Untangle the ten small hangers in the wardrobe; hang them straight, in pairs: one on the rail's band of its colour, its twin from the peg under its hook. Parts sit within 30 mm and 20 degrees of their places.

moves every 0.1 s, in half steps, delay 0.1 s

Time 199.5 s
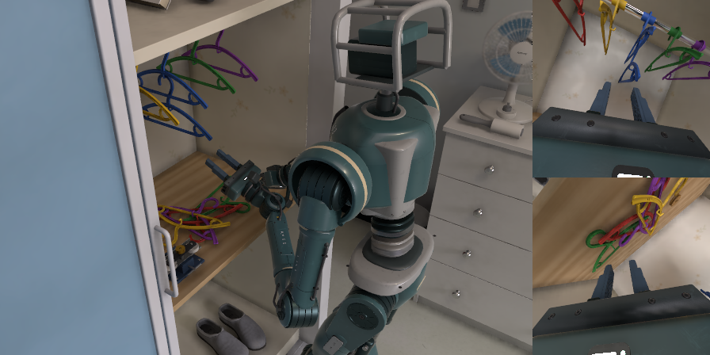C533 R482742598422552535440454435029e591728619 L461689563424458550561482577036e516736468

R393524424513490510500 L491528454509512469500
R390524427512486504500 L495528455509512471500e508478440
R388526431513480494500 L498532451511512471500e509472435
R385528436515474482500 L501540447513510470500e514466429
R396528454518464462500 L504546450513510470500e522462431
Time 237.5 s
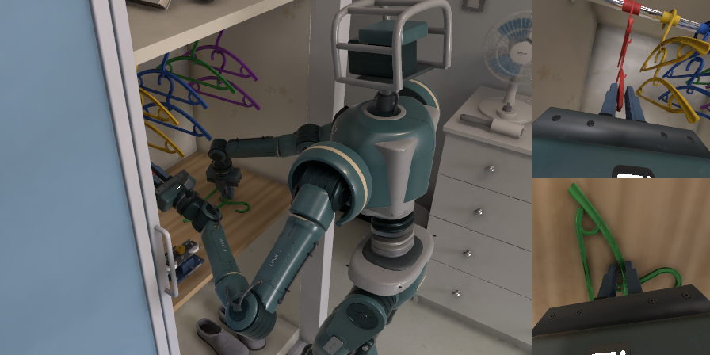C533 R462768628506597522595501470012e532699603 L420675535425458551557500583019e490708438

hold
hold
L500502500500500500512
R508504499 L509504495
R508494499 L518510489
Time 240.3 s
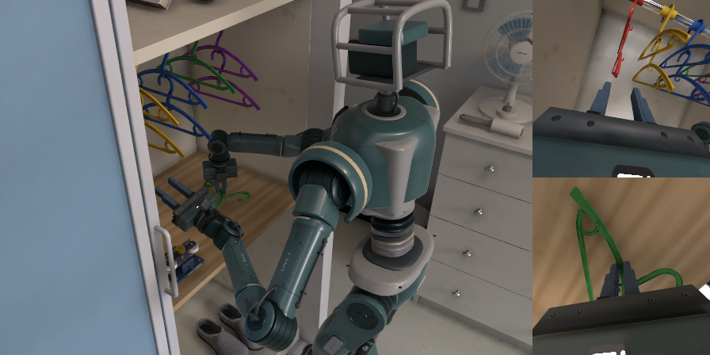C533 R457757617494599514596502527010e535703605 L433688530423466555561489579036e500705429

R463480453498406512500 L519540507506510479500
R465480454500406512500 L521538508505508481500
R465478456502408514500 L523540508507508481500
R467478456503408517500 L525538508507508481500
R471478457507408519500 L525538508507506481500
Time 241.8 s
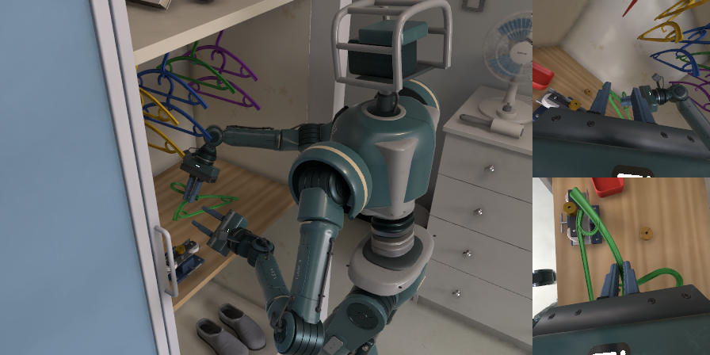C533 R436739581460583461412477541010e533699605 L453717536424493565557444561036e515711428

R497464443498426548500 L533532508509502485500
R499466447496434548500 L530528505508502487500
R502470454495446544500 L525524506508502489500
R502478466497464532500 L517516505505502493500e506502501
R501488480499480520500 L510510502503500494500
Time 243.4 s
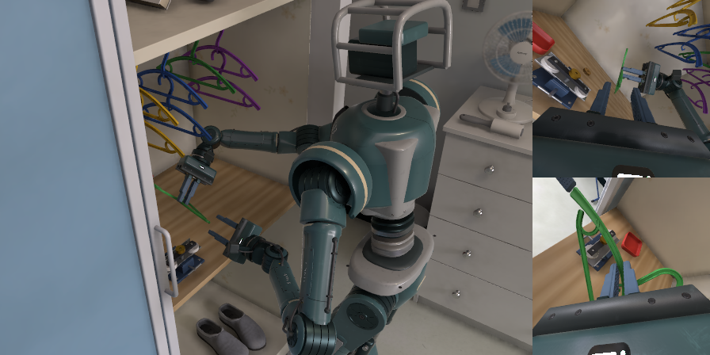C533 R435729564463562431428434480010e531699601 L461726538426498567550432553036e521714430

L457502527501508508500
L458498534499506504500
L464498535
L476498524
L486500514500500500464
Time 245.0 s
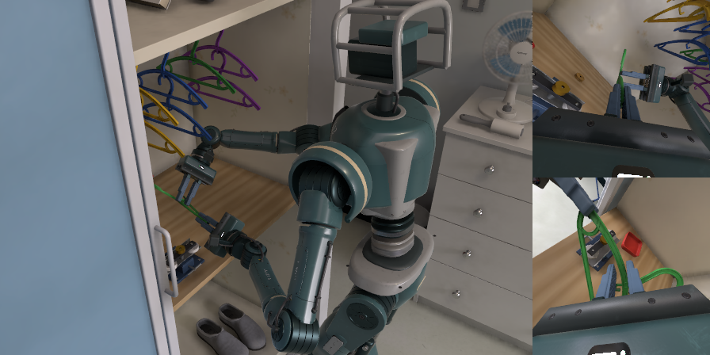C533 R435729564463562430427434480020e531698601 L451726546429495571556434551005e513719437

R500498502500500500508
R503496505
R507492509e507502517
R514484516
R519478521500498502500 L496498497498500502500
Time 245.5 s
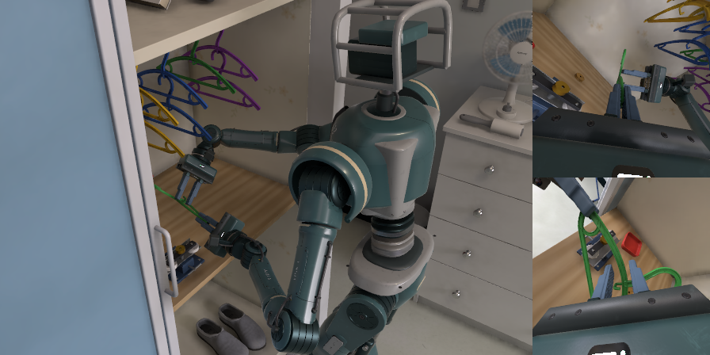C533 R436728564463562430427434480028e532699603 L451726546429495571556434551005e513719437

R531496499489494508500 L476498488488496510500
R541522470477488516500 L455496478477492518500
R555554448476488524500 L449492488469494525500
R566570442481492529500 L460484510467500531500
R584578457495500530500 L487472542470506532500
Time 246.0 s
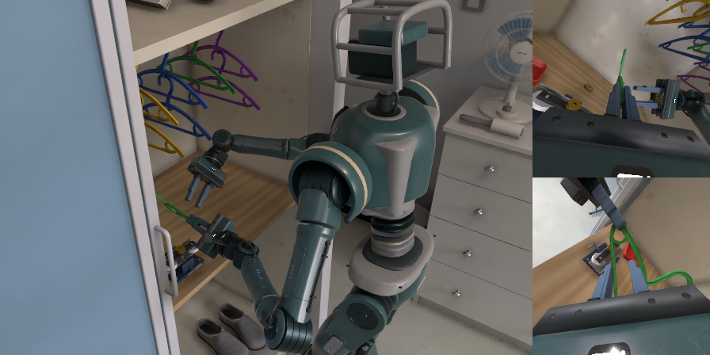C533 R445731561462549421436425484028e541711604 L443725543427496569560449561005e508717436

R597572479512506528500 L513460571476510533500
R606560511530514525500 L537450595487512530500
R605542538543520521500 L551444608493514529500
R602524559554522519500 L561440609497512528500
R597512575559522514500e620510536 L562436605502508527500
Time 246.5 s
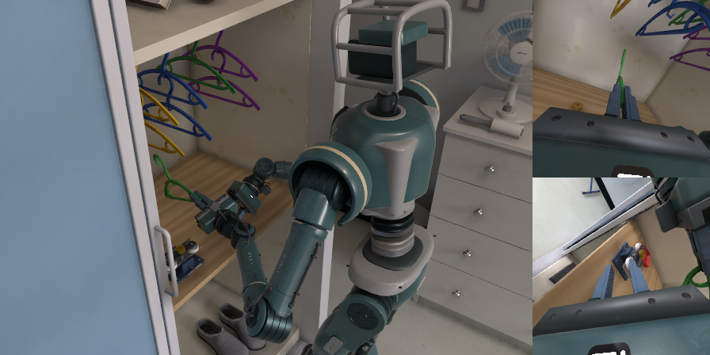C533 R469747559445549432454415475028e574731606 L447715562435489575575479563005e499721448

R591504588563522510500e605500529 L562432603506504525500
R585496599567522509500e595492528 L560430601506500525500
R581488611572518506500e582484532 L559424597508496526500
R577482620574516504500e573476534 L555420594512490526500
R571480625575510500500e564466543 L550412589514482527500
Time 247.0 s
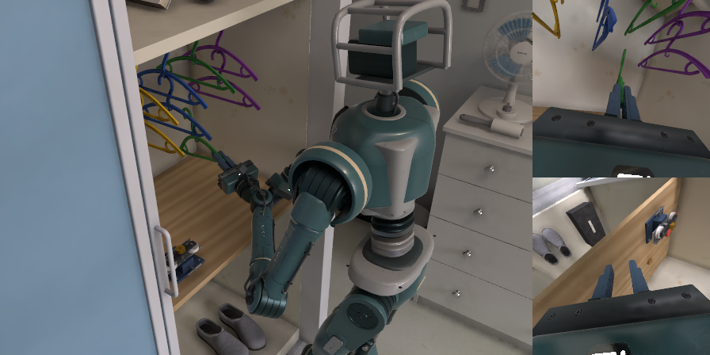C533 R493748582430568479454434440028e601731614 L463698588440471575579495561005e498731475

R562478626573504498500e555458550 L545408582516474527500
R544478613565496497500 L535410569516470525500
R529482594555488497500 L526422553517470521500
R514490563537488496500 L515444533514478514500
R504496535521490497500 L509466518509486508500
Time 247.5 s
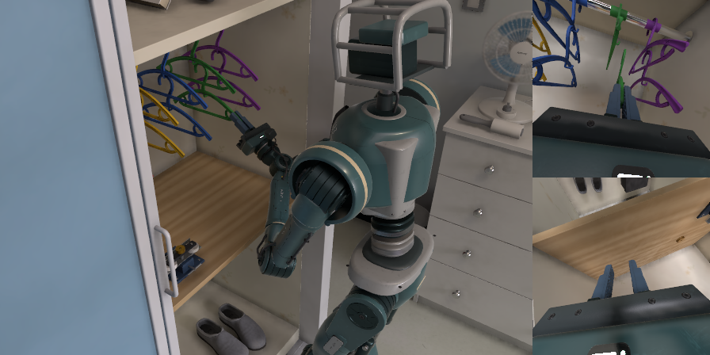C533 R508743610429568521454479413028e615720627 L473676608434448554563501578005e505731509

R500498514 L503484507503494505500
R499498506504498499500 L502492502502498502500
hold
R500500500500500500500
hold
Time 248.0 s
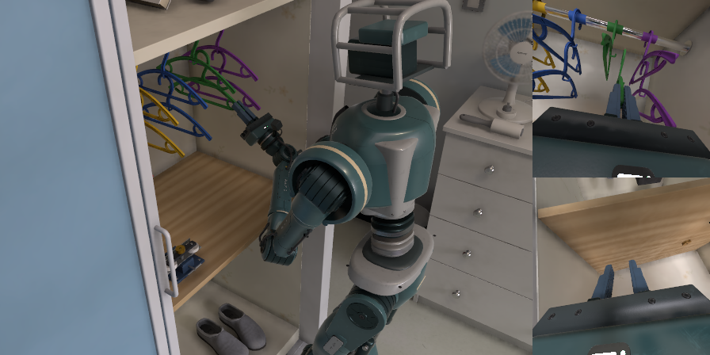C533 R508742615429567524458489410028e616717630 L474671610433443548558500582005e506729515

hold
L496502497502498500500
L491504490502496500500
L485502479
L479502470502498500500
L479506468
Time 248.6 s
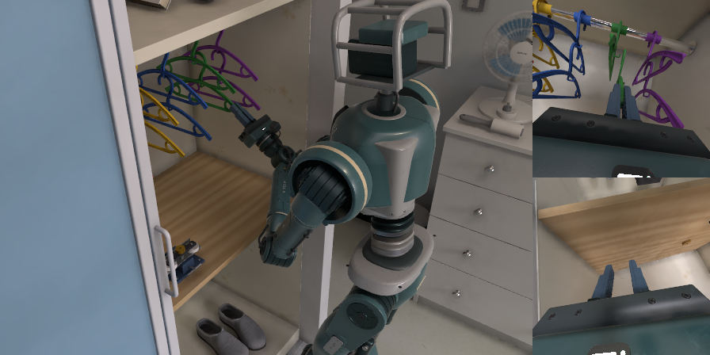C533 R508742615429567524458489410028e616717630 L472671607432442546556500583005e506730514

L480510472
L490516486
L498520498
L503518505
L501512504500500500519
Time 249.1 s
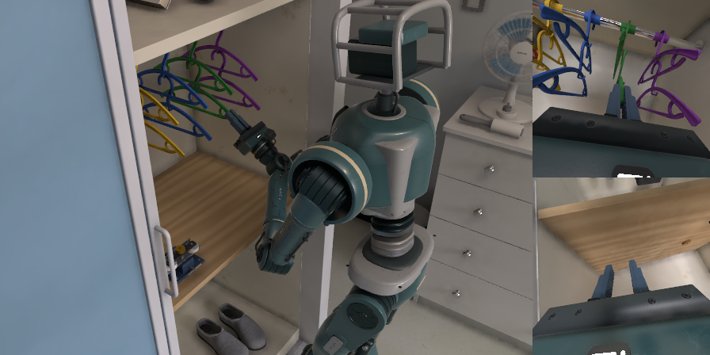C533 R508742615429567524458489410028e616717630 L469675603432442545556499583005e504731508

hold
hold
hold
L502500500500500500536
L504502499
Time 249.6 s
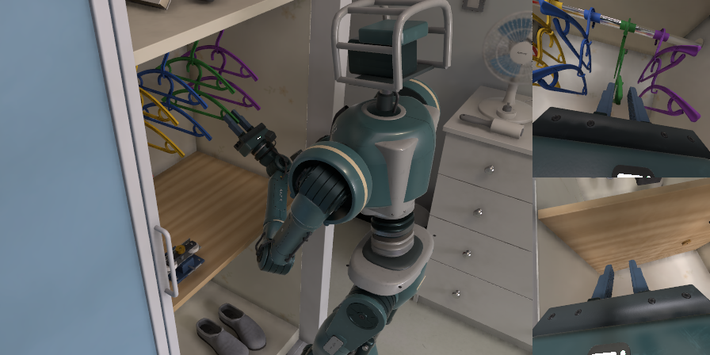C533 R508742615429567524458489410028e616717630 L469676604432442545556499583028e504731508

L509506495
L516514488
L523520484
L532528479e508510477
L537532472
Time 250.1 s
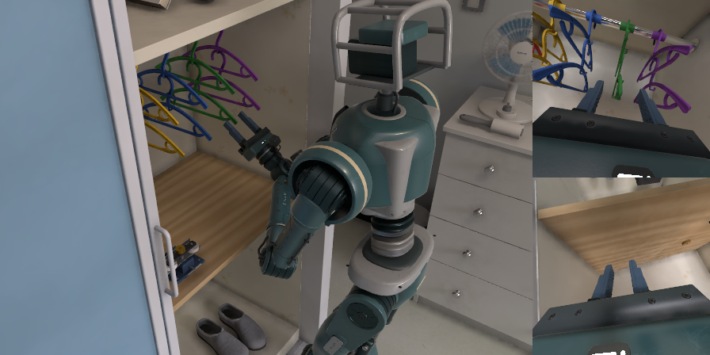C533 R508742615429567524458489410028e616717630 L473679601432442545556499583060e506732506

L537534447498504500500
L533532422496508499500
L524530401496510499500
L513528395496508499500
L504528401498502500500
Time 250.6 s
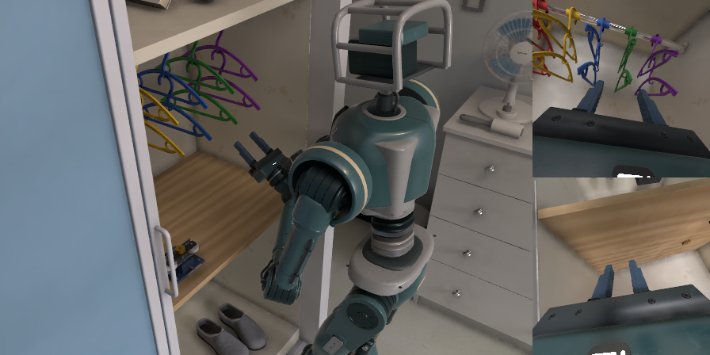C533 R508742615429567524458489410028e616717630 L482687583435444551561501579060e507735487

L498526416500494500500
L496520440504490501500
L494514465504490501500
L495508483504492501500
hold
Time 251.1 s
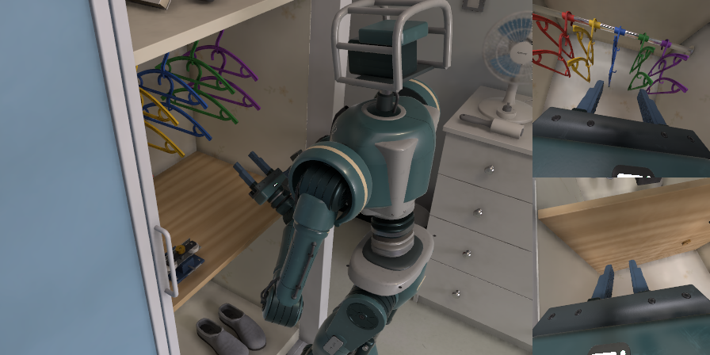C533 R508742615429567524458489410028e616717630 L481693567432443547557500582060e507733468

hold
hold
hold
hold
hold
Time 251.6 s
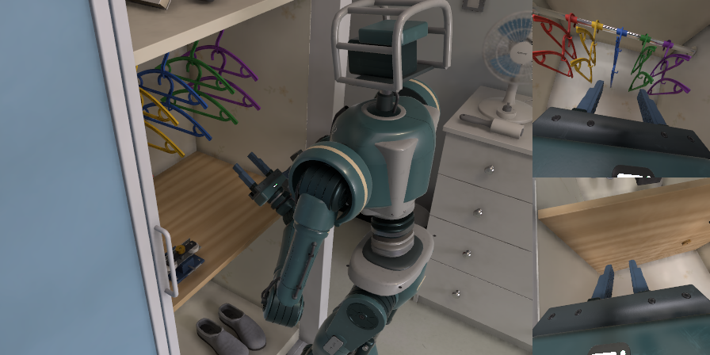C533 R508742615429567524458489410028e616717630 L481693566432443546556500583060e508733468

hold
hold
hold
hold
hold
hold
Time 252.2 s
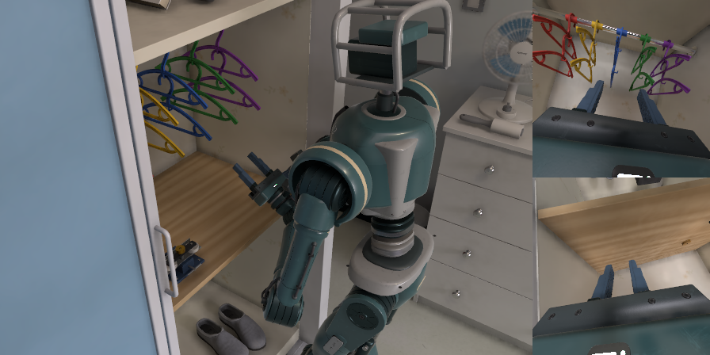C533 R508742615429567524458489410028e616717630 L481693566432443546556500583060e508733468

hold
hold
hold
hold
hold
hold
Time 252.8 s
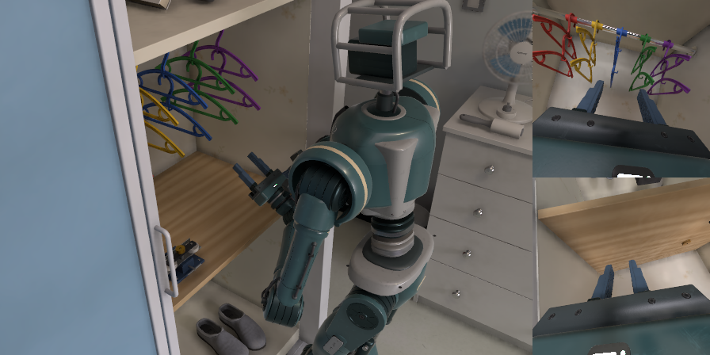C533 R508742615429567524458489410028e616717630 L481693566432443546556500583060e508733468

hold
hold
hold
hold
hold
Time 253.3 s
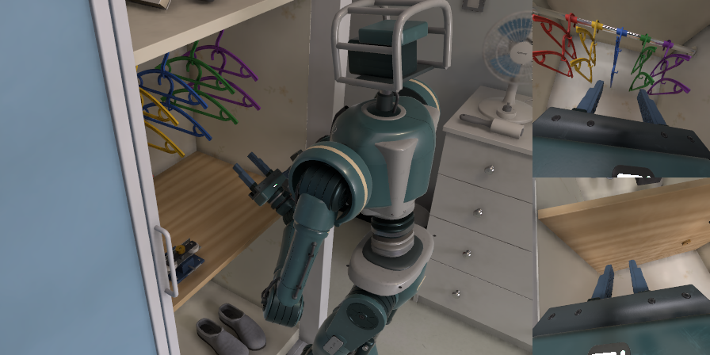C533 R508742615429567524458489410028e616717630 L481693566432443546556500583060e508733468

done
